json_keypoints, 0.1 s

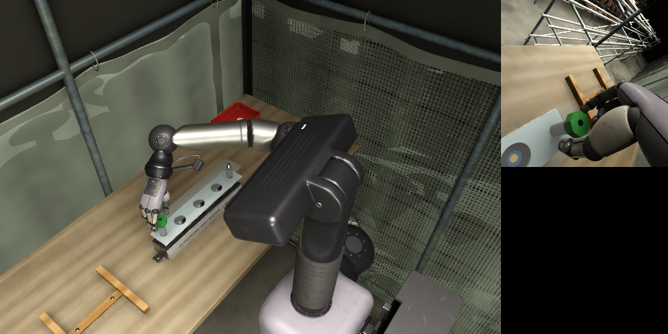R 491 -40 128, 0 0 -100, -33 94 0, 27, tips 13 12 105, 12 67 106, 5 36 62, -8 33 55. Base. Camera -101 347 977, 44 -55 -71, -79 -62 -1
{"arm": {"points": [491.3, -40.2, 248.0, 499.0, -61.9, 127.9, 483.5, -17.4, 128.1], "thumb": [12.6, 11.7, 104.6], "index": [12.1, 66.7, 105.7], "middle": [5.4, 36.1, 62.0], "ring": [-8.4, 33.5, 55.4]}, "base": [0.0, 0.0, 0.000]}

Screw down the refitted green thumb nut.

{"arm": {"points": [491.5, -39.7, 247.5, 497.8, -58.9, 127.5, 485.6, -20.1, 127.6], "thumb": [12.6, 18.7, 104.6], "index": [12.1, 59.7, 105.7], "middle": [5.4, 36.2, 61.5], "ring": [-8.4, 33.4, 54.7]}, "base": [0.0, 0.1, 0.000]}
